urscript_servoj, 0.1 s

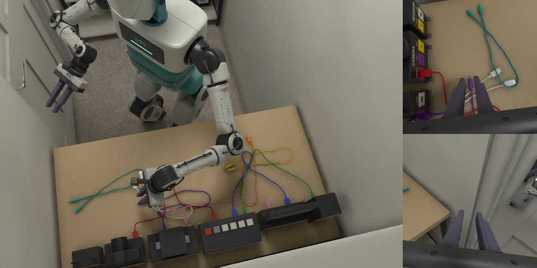R joints 29 44 -49 141 -1 -93 64, 488 -202 949, 86 -7 -50, -8 -100 0, 28. L joints 45 47 -27 93 67 -92 -17, 559 305 908, 31 -26 -91, -65 -76 0, 20. Torso joints 343. Base. Camera 688 590 2255, -33 -18 -93, -59 81 5
servoj([0.5003, 0.7749, -0.8483, 2.4654, -0.0238, -1.6186, 1.1198]) # right
rq_move(200) # right
servoj([0.7882, 0.8216, -0.4688, 1.6215, 1.1661, -1.6087, -0.2903]) # left
rq_move(216) # left
set_torso([0.343])
set_base([0.000, 0.000, 0.0000])

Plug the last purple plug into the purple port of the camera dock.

servoj([0.7892, 0.8206, -0.4694, 1.6178, 1.1721, -1.6105, -0.3006]) # left
